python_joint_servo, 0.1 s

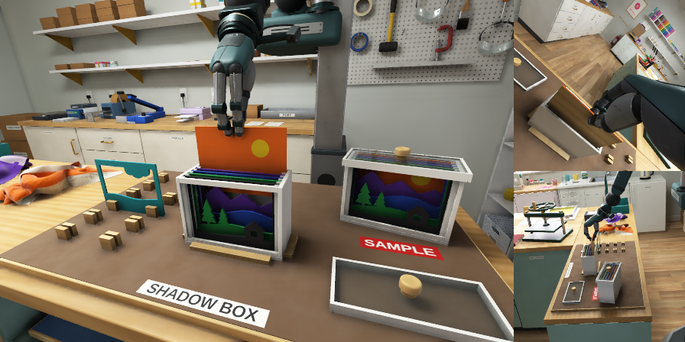R joints -92 57 95 -13 -1, 23 634 200, 1 8 -100, -5 100 8, 0, tips 16 40 124, 22 53 125, 4 53 125. Torso joints 938. Base. Camera -122 981 263, 30 -89 -34, -95 -30 -3
arm.servo_j([-1.606, 0.996, 1.655, -0.235, -0.015])
arm.gripper.move(0.000)
arm.move_thumb(0.016, 0.040, 0.124)
arm.move_index(0.022, 0.053, 0.125)
arm.move_middle(0.004, 0.053, 0.125)
torso.move(0.938)
base.move(0.000, 0.000, 0.000)

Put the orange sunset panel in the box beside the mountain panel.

arm.servo_j([-1.606, 1.073, 1.617, -0.276, -0.014])
arm.move_thumb(0.018, 0.052, 0.120)
arm.move_index(0.021, 0.046, 0.122)
arm.move_middle(0.004, 0.048, 0.123)
